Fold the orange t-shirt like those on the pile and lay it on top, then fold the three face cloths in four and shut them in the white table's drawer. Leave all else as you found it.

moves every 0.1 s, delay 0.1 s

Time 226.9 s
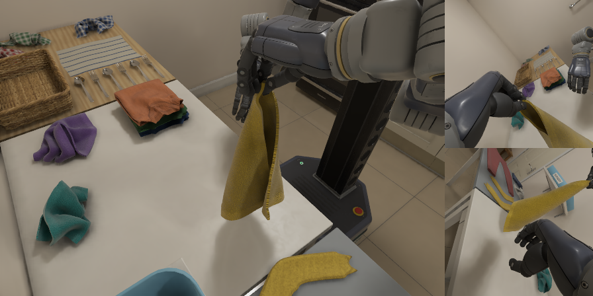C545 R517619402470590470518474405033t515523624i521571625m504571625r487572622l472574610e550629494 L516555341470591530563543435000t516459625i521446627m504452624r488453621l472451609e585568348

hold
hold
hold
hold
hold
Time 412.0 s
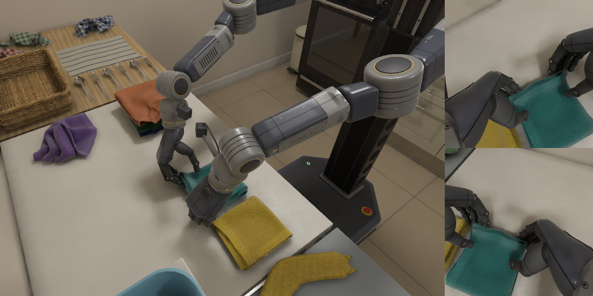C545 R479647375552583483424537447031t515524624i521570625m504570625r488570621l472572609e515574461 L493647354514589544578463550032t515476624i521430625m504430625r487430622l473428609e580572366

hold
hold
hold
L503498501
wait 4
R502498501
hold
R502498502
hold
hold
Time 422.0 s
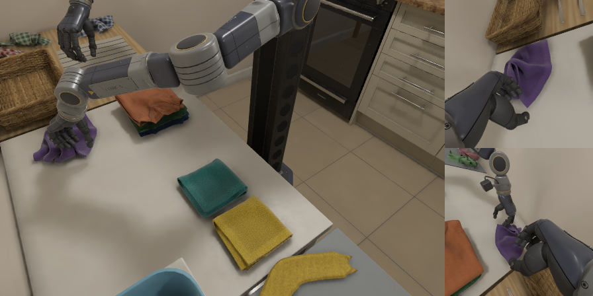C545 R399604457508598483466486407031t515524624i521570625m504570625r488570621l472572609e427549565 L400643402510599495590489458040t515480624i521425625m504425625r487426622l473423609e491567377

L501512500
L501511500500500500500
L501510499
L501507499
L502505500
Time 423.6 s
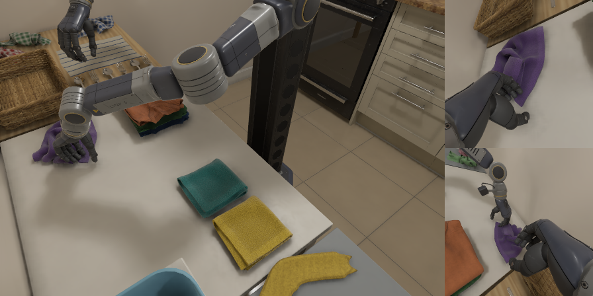C545 R399603458508598482466486407031t515524624i521570625m504570625r488570621l472572609e427549565 L403652396511599494588487454040t515480624i521425625m504425626r487426622l473423609e492573377

L518502473
L519502473
L521502472i500501499
L522502472499499499500m501500500e516500488
L522502472499498499500e516498489
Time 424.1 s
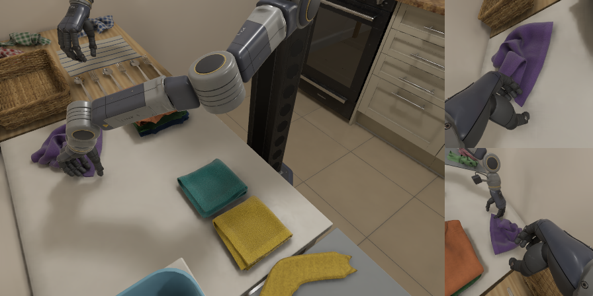C545 R399604457508598482466486407031t515524624i521570625m504570625r488570621l472572609e427549565 L412651382511599494588487454041t515481624i521425626m504425626r487426622l473423609e501573370

L521502473500497499500e516499490
L521502475500497499500
L521502476500498499500m499500500
L519502478500498499500
L518502481500498499500
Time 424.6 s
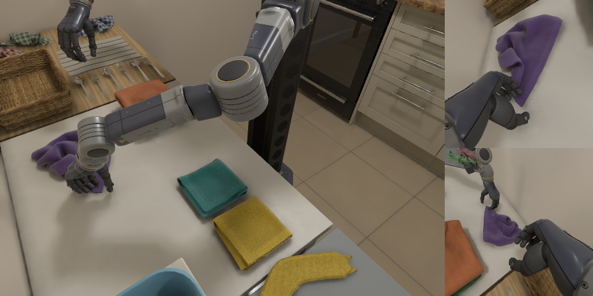C545 R399603457508598482466486407031t515524624i521570625m504570625r488570621l472572609e427549565 L422652369511599494590487458040t515481624i521426625m505425625r487426622l473423609e511573364

L516501484
L513501487500499499500
L509502492
Li500500501
hold
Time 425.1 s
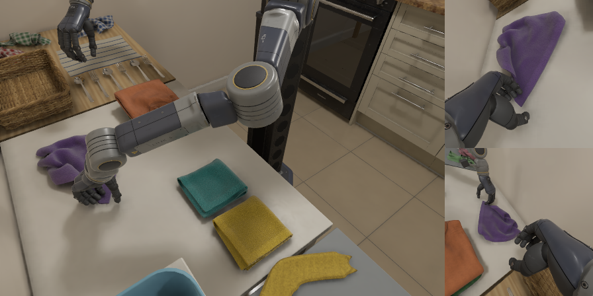C545 R399603457508598482466486407031t515524624i521570625m504570625r488570621l472572609e427549565 L428652361512599495591487460040t515481624i521426625m504425625r487426622l473423609e517574362

hold
hold
hold
L506502492499499499500e500497500
L510502485
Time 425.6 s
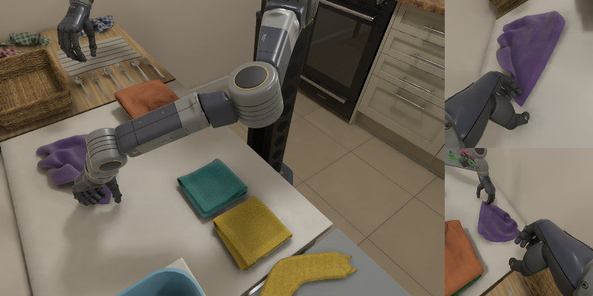C545 R399603457508598482466486407031t515524624i521570625m504570625r488570621l472572609e427549565 L428652361512599495591487460040t515481624i521426626m504425625r487426622l473423609e517574361

L512502481500498499500i501499499
L513502481m500501501
L515502481500498499500
L516502482
L517502483
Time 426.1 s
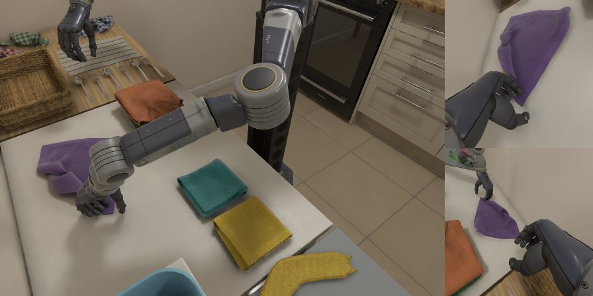C545 R399604457508598482466486407031t515524624i521570625m504570625r488570621l472572609e427549565 L433652353512599495592487462040t515481624i522425625m504426625r487426622l473423609e521574360

L517502484500498499500i499500500e509497497
L518502486500497499500i499501500e512497497
L519502488499496499500m500499500e515500497
L523502491500492499500e522498496
L528502494500489499500e526493494
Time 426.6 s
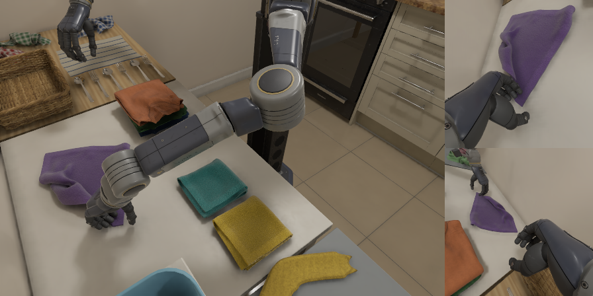C545 R399603457508598482466486407031t515524624i521570625m504570625r488570621l472572609e427549565 L441652345512599495593487466040t515481624i521426625m504426625r487426622l473423609e528574358

L531501498500488499500
L531501502500487499500i500500501
L527502508500486499500
L521502513500485499500
L515502521500484499500m500501501
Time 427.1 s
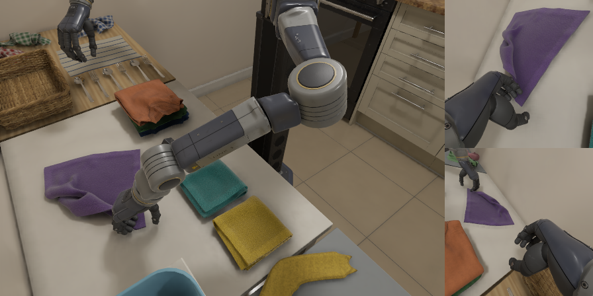C545 R399603457508598482466486407031t515524624i521570625m504570625r488570621l472572609e427549565 L455652345513599498598487488041t515481624i521425626m504425625r487426622l473423609e544568356

L510502527500483499500e497469497
L507502531501483499500i501500499e488468498
L505502533501483499500m501499501e492485499
L502502532501484499500e494501499
Re499503499 L500502530501485499500e495511500
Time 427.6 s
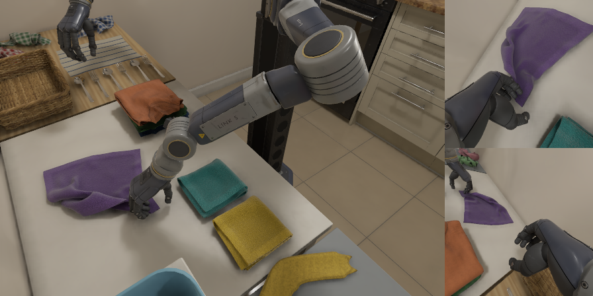C545 R399603457508598483466486407031t515524624i521570625m504570625r488570621l472572609e427549565 L460652358513599502597487519039t515481624i521426625m504427625r487426622l473423609e545556355

L498502530501485500500m500498501e494515500
Re499500499 L496502530500485500500i499500501e489520501
L496502529500486499500m500497501e489520501
L497502529501487499500e487519502
L499502528501487500500e485517503
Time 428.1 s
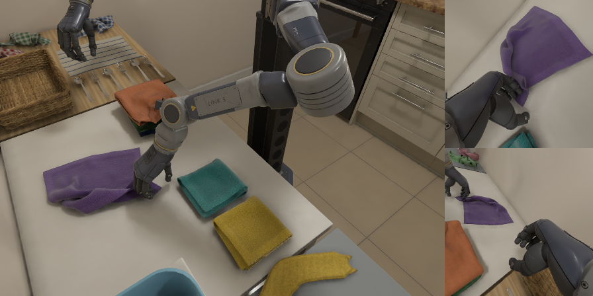C545 R399603457508598483466486407031t515524624i521570625m504570625r488570621l472572609e427549565 L458652374512599505588487545040t515481624i521426626m504426626r487426622l473423609e542564355

L501502526501488500500
L503502524501490499500
L505502524501492499500i501500499
L506502523501493499500m500499500
L507502522501493500500
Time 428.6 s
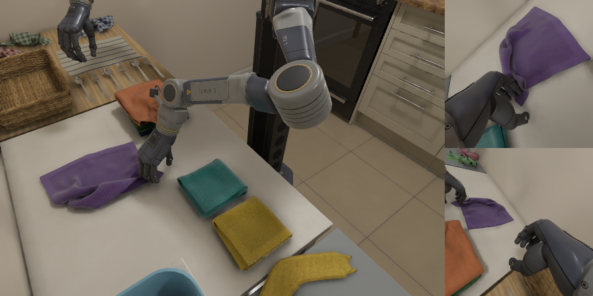C545 R399604457508598483466486407031t515524624i521570625m504570625r488570621l472572609e427549565 L458651387510599508577487562041t515481624i521426626m504425626r487426622l473423609e535571357

L509502521500493500500
L509502520500494499500
L509502518501494499500m500501501e489507504
L509502516501495499500
L506502510501497499500
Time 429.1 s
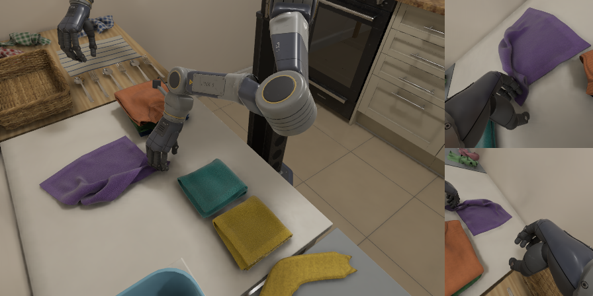C545 R399603457508598483466486407031t515524624i521570625m504570625r488570621l472572609e427549565 L461651397509599509569487571041t515481624i521426625m504424625r487426622l473423609e531577359

Lm500501500
Lm500501500
hold
Lm500501501
B494503496
Li499500501 B485507489
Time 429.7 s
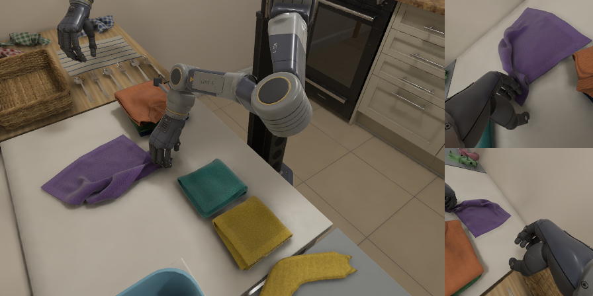C545 R399603457508598483466486407031t515524624i521570625m504570625r488570621l472572609e427549565 L462652399509599509567487573040t515481624i521426625m504425625r487426622l473423609e529578359

B474512482
B464517475
B455521469
L505502501 B449525465
B446527462
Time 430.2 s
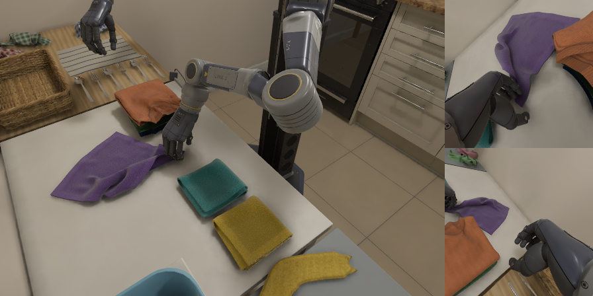C545 R414603470507598482459486410031t515524624i521570625m504570625r488570621l472572609e451549575 L473651407510599509573487567040t515481624i521425626m504426626r487426622l473423609e537578362

B444528460
B443528460
B445527461
Li501501499m501500500 B449525464
B454522468
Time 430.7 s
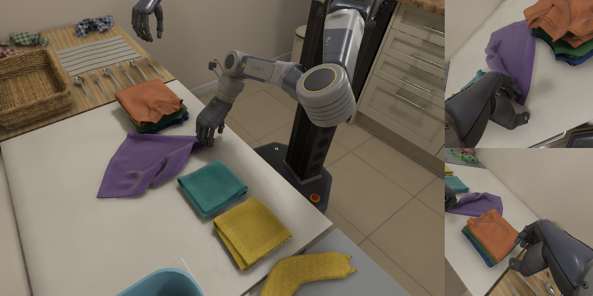C545 R448603492504598481446486417031t515524624i521570625m504570625r488570621l472572609e499550590 L496651420511599507582487556040t515481624i521425626m504426626r487426622l473423609e553578366

Lm500500499 B462519473
B471514479
B481509486
B491504494
Lm500500501
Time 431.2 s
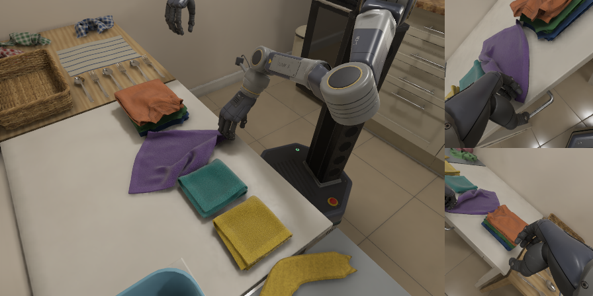C545 R471603502502598481438486423031t515524624i521570625m504570625r488570621l472572609e530550595 L512652426512599506587487548040t515481624i522426625m504426624r487426622l473423609e563578368

Li499500500
Lm500499501
Lm500497502
Li500498501m500496502
Lm500496502
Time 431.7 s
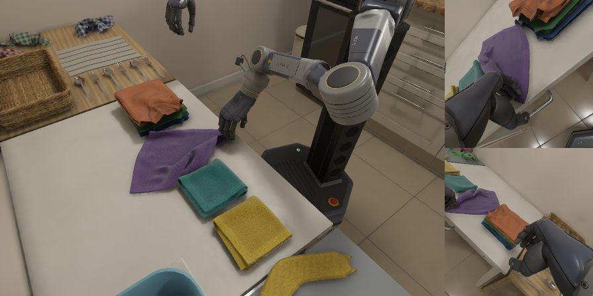C545 R470604502502598481438486423031t515524624i521570625m504570625r488570621l472572609e531550595 L512652427512599506587486548038t515481624i521427625m504428625r487426622l473423609e563578367

Lm500496501
hold
hold
L503500501m500496501
L506500503
L508501504501500499500
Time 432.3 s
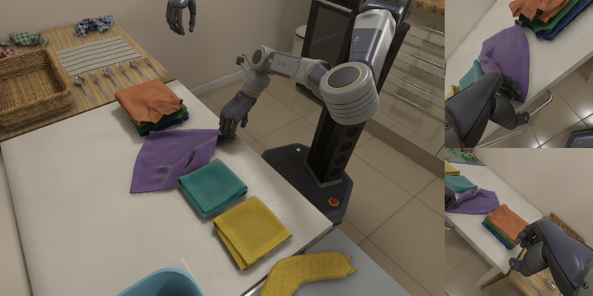C545 R470603502502598481438486423031t515524624i521570625m504570625r488570621l472572609e531550595 L512651427512599506587486548040t515481624i521425626m504426625r487426622l473423609e563578367

L509502505501500498500
L510502506501500498500
L511502506502500498500i501501500m500500501
L510503505m500501501
L508503504
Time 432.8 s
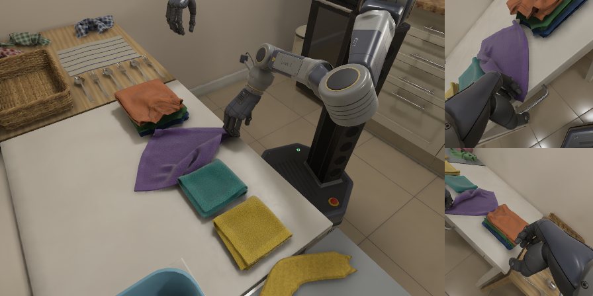C545 R471603502502598481438486423031t515524624i521570625m504570625r488570621l472572609e531549595 L516651429513599507587485548042t515481624i521425626m504423626r487426622l473423609e563579368

L506503503501500498500m500502500
hold
hold
L504499501499499502500t500504500i499497500m500497501r500495500l500496500
L504495502497499505500t500513500i499486499m499487500r500487500l500487500
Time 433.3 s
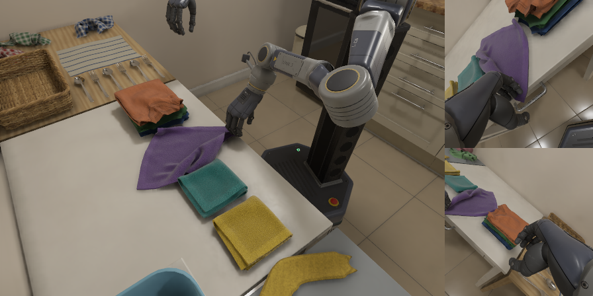C545 R470604502502598481438486423031t515524624i521570625m504570625r488570621l472572609e531550595 L518651430514599508586484548041t515481624i522425626m504425625r487426622l473423609e563580368

L503493502497499506500t500515500i499483499m499482500r500485500l500486499
L503493501496499507500i500489500m500482499e494499503
L503496501494499510500m500494500e492502505
L502498501493500512500m501502500e491506509
L502499502493500513500
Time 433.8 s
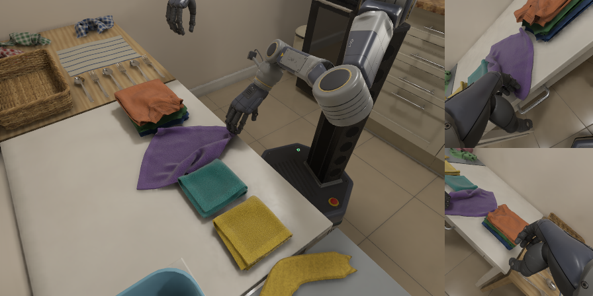C545 R471603502502598481438486423031t515524624i521570625m504570625r488570621l472572609e531549595 L518649431501600500587499550073t515495624i521410625m504406625r487410622l473409609e561581370

L503500502492500514500
L503500502491500515500
L502500502492500515500m500501500e487511516
L502501501492500514500
L501501500491500514500
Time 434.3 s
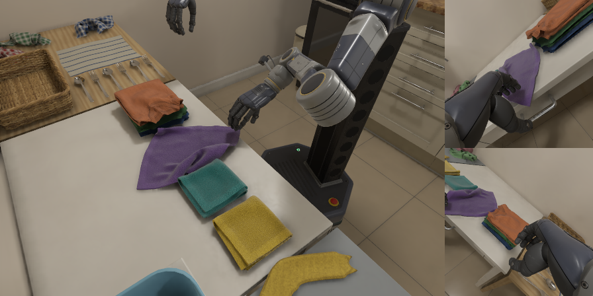C545 R471603502502598481438486423031t515524624i521570625m504570625r488570621l472572609e531549595 L518648431474596486583529548071t515496624i521410626m504410625r487410622l473409609e555587377

L501502500492500513500
L500503500493500512500e498515513
L499504499494500512500e506518509
L499505498494500511500e511520507
L499507497494500510500e511519506
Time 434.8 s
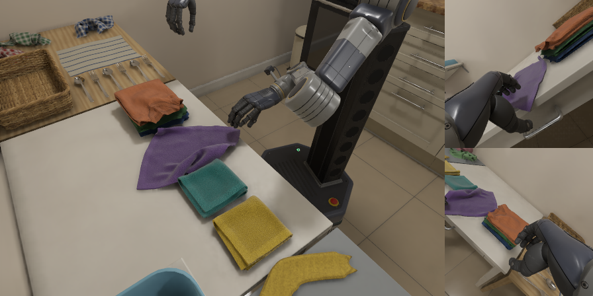C545 R470603502502598481438486423031t515524624i521570625m504570625r488570621l472572609e531549595 L517649431452583473572555542071t515496624i521410626m504411625r487410622l473409609e553595384

L498507497494500510500e512518506
L497507497494500510500e513517505
L497507498495500509500e513515505
L499504498497500505500e508509503
hold
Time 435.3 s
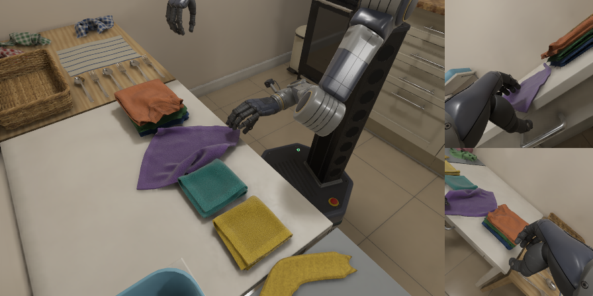C545 R470603502502598481438486423031t515524624i521570625m504570625r488570621l472572609e531550595 L514653430437569464560572534071t515496624i521410626m504411625r487410622l473409609e560605387

hold
hold
L498500499
L494501498e506502497
L493501496e509503496
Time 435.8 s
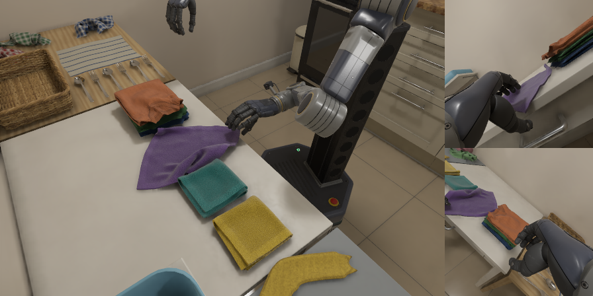C545 R470603502502598481438486423031t515524624i521570625m504570625r488570621l472572609e531550595 L513653429437568464559573534071t515496624i521410626m504411625r487410622l473409609e560605387

L493500496e508501496
L492498495e506500496
L492497494e506500495
L494496495e507500495
L496494496e507500495
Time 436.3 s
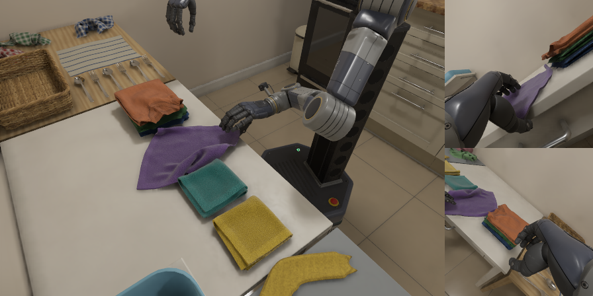C545 R470604502502598481438486423031t515524624i521570625m504570625r488570621l472572609e531550595 L509653427437568464559573534071t515496624i521410626m504411625r487410622l473409609e564606384

L499493498501500500500e507500496
L500491499e507500496
L500490500e507500496
L501491499500500499500e507501496
L501494499e505500497
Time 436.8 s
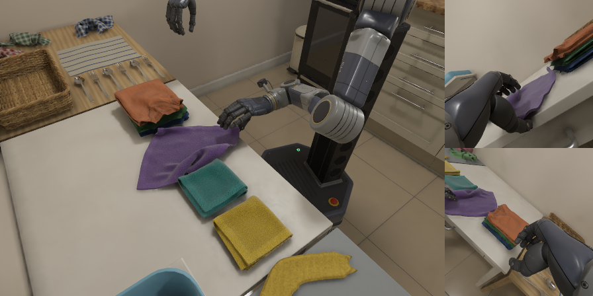C545 R471604502502598481438486423031t515524624i521570625m504570625r488570621l472572609e531549595 L508648426437569464560572534071t515496624i521410626m504411625r487410622l473409609e568606382

hold
L501499500
hold
Lt500496500i500503500m500504500r500504500l500504501
L502501500t500495500i500504500m500505500l500505501
L503502501t500495500m500505500r500504500l500504500e507505501
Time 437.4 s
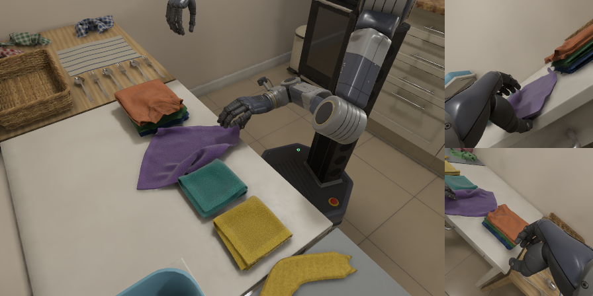C545 R470604502502598481438486423031t515524624i521570625m504570625r488570621l472572609e531549595 L508647426438569464560572534070t515496624i521411626m504411625r487410622l473410609e569606381

L503502501t500495500i500504500m500505500r500505500l499500499e511507501
L503501501t500495500i500504500m500505500r500505500l499497498e510506501
L503502501i500504500m500505500r500505500l499497498e509506501
L503502501t500496500i500504500m500505500r500505500l499492498e509506501
L503502501t500496500i500505500m500505500r500505500e509505501
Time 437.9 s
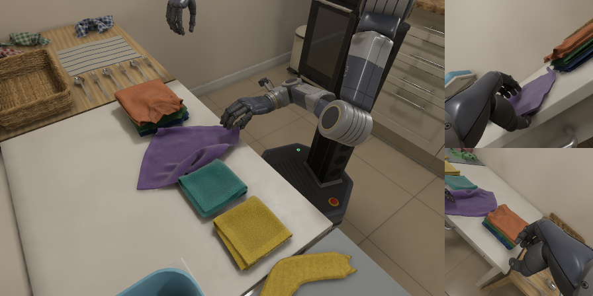C545 R471604502502598481438486423031t515524624i521570625m504570625r488570621l472572609e531550595 L509649427438569464560572534054t515488624i521418626m504420626r487419622l474418611e574609382

L503501501501500500500t500496500i500505500m500505500r500505500e508504501
L503502500t500496500i500505500m500505500r500506500e505503501
L503502501t500496500i500506500m500505500r500506500
L503502501t500496500i500506500m500505500r500506500
L503502501t500496500i500506500m500505500r500506500
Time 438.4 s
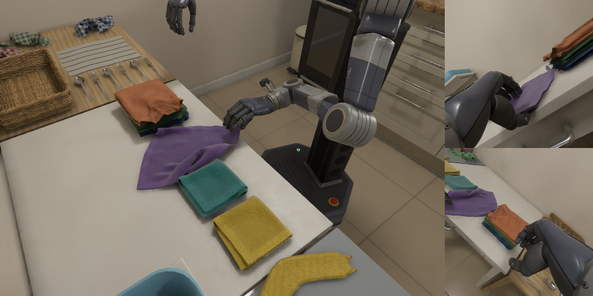C545 R470604502502598481438486423031t515524624i521570625m504570625r488570621l472572609e531550595 L510650427438570465560572535040t515482624i521426626m504428626r487427622l473410609e577611382

L503501501t500496500i500506500m500505500r500506500
L503501501500500499500t500496500i500506500m500505500r500506500
L503502501t500496500i500506500m500505500r500506500
L503502500t500496500i500506500m500506500r500506500
L503502500t500496500i500506500m500506500r500506500
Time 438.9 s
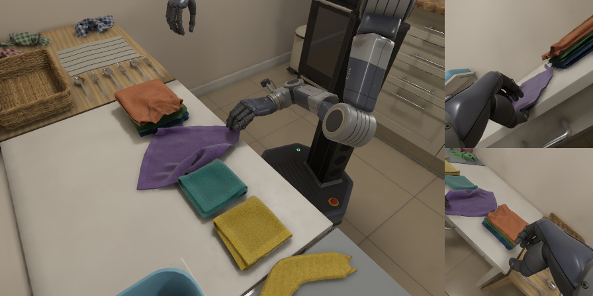C545 R470603502502598481438486423031t515524624i521570625m504570625r488570621l472572609e531550595 L511651428438570465561571535026t515476624i521435626m504435626r487436622l472410609e577611383

L503501501t499496500i500506500m500506500r500506499
L503501501t499496500i500506500m500506500r500506499
L503502501t500496500i500506500m500506500r500506500
L503502501t500495500i500507500m500506500r500505500
L503502501t500496500i500507500m500506500r500505500
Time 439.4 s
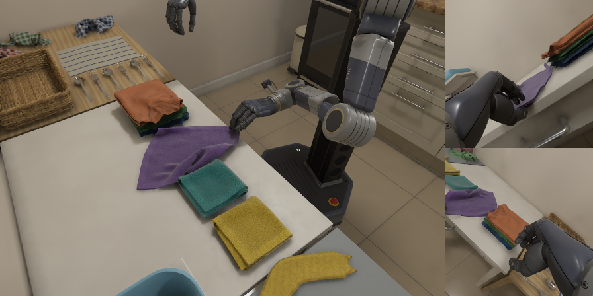C545 R470603502502598481438486423031t515524624i521570625m504570625r488570621l472572609e531550595 L512652428438570465561571535012t515471624i521444626m504445626r487445622l472410609e578612383

L502501501t500495500i500507499m500506500r500505500
Lt500495500i500507498m500506499r500505500
Lt500495500r500505500
Lt500494500r500503500
Lt500493500
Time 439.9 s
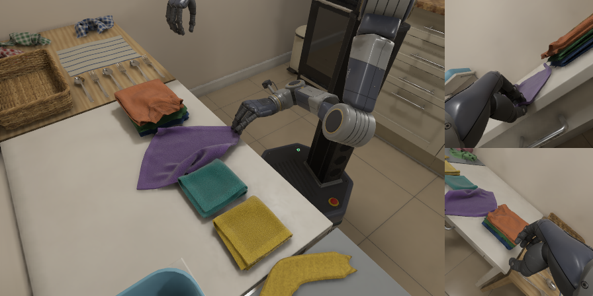C545 R470604502502598481438486423031t515524624i521570625m504570625r488570621l472572609e531550595 L513653429438570465561571535001t515466625i521450626m504452626r487452622l472410609e578612384

Lt501489496i499506497m500503498
Lt503471488i498517493m501509496l500501500
Lt506457476i497526487m501514493l500502501
Lt507454472i497527485m501514492
Ll500502501
hold
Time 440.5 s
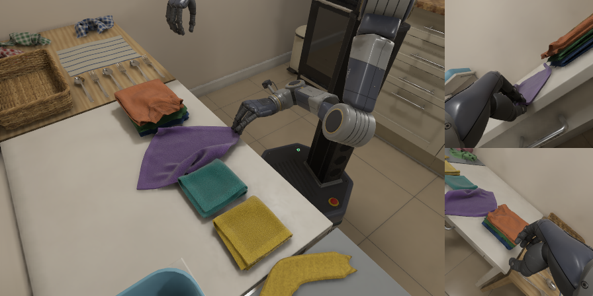C545 R470604502502598481438486423031t515524624i521570625m504570625r488570621l472572609e531550595 L513653429438570465561571535000t515464625i521451625m505453626r487453622l472411609e578612384

Lt507456473l500501500
Ll501499500
Re499506500
Re500521502
Re499533501 Le500500500
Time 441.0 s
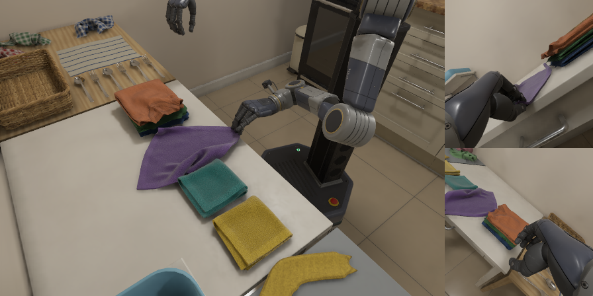C545 R470603502502598481438486423031t515524624i521570625m504570625r488570621l472572609e531551595 L513653429438570465561571535000t515462624i521450625m504454625r488453622l472413610e578612384

Re499539498 Ll500501500
Re499539496
Re499539493
Re498538490 Ll500501500
Re498537487
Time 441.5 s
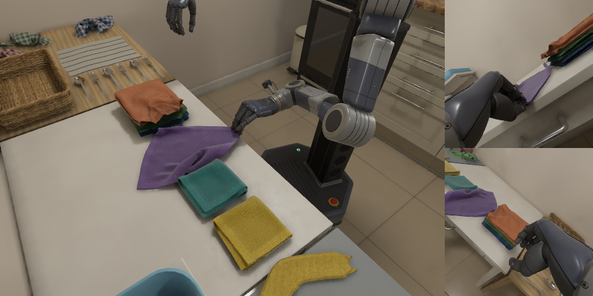C545 R470604502502598481438486423031t515524624i521570625m504570625r488570621l472572609e531571594 L513653429438570465561571535000t515462624i521450626m504454625r488453622l473413610e578612384

Re498537485 Ll500501500
Re498528486 L501498499l500501500
R502499499 L500495499
R502499498501499501500 L499492499501500499500l500501500
R502499497501498501500 L498490499
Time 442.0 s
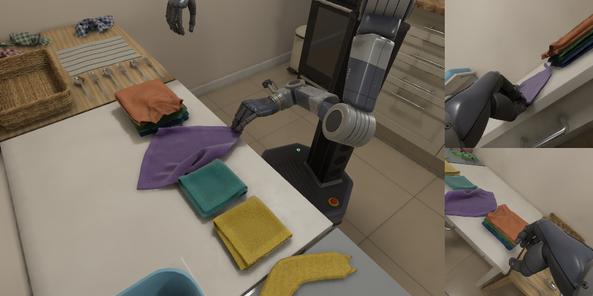C545 R471603502502598481438486423031t515524624i521570625m504570625r488570621l472572609e530587588 L513652429438570465561571535000t515462624i521450625m504454625r488453622l473415610e578612384

R502499497500498501500 L498489498
R502500497500498501500 L498487497501500499500l500501500
R503500496501498501500 L497486497
R504499495501498501500 L496484498501500499500
R504499495501498501500 L496482497
